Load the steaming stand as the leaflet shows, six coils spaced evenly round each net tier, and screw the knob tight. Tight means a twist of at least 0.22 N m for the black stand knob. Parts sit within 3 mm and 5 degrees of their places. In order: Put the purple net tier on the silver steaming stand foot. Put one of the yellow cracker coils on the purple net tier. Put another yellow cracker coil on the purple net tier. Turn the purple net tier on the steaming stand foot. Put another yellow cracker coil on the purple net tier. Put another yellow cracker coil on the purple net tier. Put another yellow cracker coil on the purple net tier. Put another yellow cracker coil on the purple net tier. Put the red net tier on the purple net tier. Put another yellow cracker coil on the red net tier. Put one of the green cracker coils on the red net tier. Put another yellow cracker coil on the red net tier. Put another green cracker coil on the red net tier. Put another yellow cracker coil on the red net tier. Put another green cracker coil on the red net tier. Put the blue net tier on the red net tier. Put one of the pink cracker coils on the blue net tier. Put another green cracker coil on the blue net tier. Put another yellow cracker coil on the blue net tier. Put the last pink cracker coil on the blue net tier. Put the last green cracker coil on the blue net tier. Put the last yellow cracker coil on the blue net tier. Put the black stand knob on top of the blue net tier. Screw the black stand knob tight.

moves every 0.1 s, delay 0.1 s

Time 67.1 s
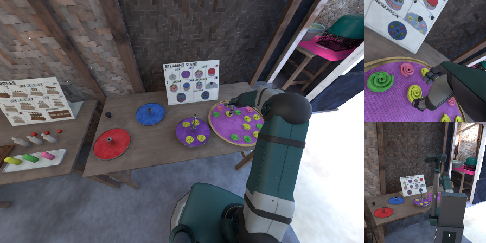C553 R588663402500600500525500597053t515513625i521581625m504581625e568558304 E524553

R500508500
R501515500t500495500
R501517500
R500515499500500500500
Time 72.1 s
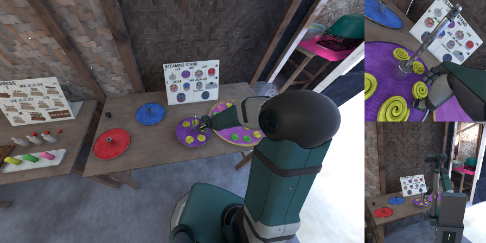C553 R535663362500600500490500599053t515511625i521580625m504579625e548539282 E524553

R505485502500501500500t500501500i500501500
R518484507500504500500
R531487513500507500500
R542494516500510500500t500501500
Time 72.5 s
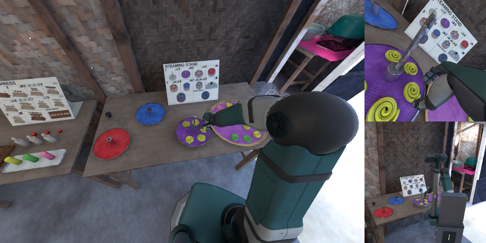C553 R541657365500600500494500600054t515512625i521581625m504581625e549537279 E524553

R549500516500511500500
R554503514500512500500
R556504512500512500500
R556504509500511499500
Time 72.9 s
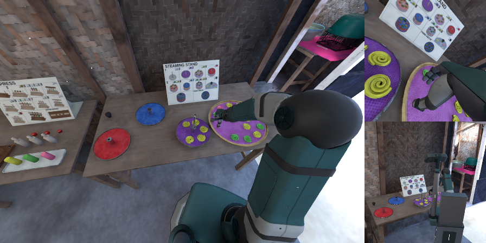C553 R561657371499600500511500599053t515512625i521581625m504581625e555539282 E524553

R557504506500511499500
R557503504500511499500
R557503502501511499500
R557503499501511499500
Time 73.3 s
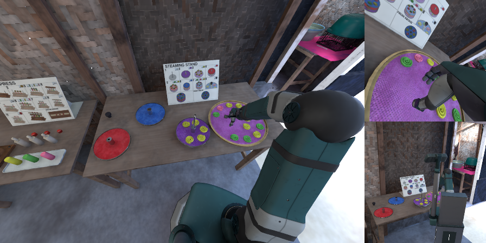C553 R584658374500600500527500596053t515512625i521581625m504581625e563542286 E524553

R556503496500511500500
R552503495500510500500
R545504494500508499500
R530508495500505499500
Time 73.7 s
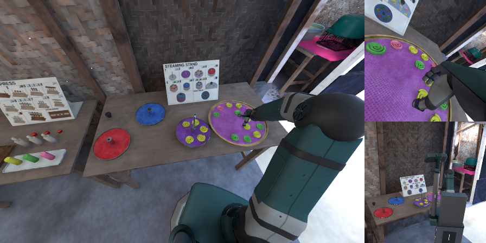C553 R606660373499600500541500591053t515512625i521581625m504581625e571545288 E524553

R517510497500503499500
R508508498
hold
R501500499
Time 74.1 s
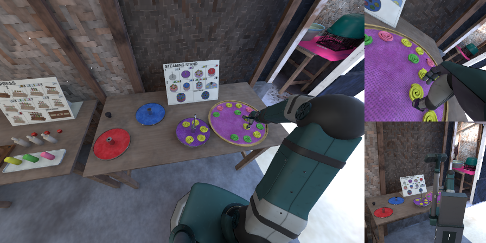C553 R612663372500600500545500590053t515512625i521581625m504581625e576547289 E524553

hold
R500501500t500495500i500506500m500506500
R500508499
R500515498m500504500
R500517499
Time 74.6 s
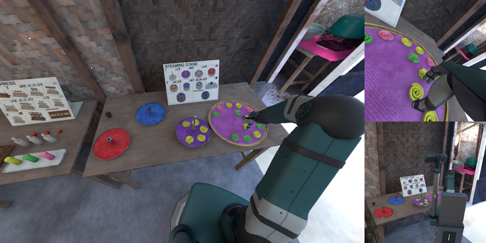C553 R612664371500600500544500590061t515509625i521585625m504585625e576548290 E524553

R500514499
R500508500
hold
R500500500
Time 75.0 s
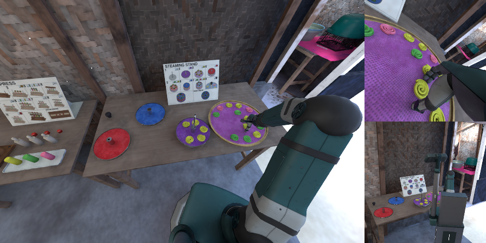C553 R612670371500600500544500590064t515507625i521586625m504586625e578550293 E524553

hold
Rt500504500i500494500m500495500
R500499500
Rt500504500i500494500m500495500
R500499500t500504500i500495500m500495500
Rt500504500i500495500m500495500
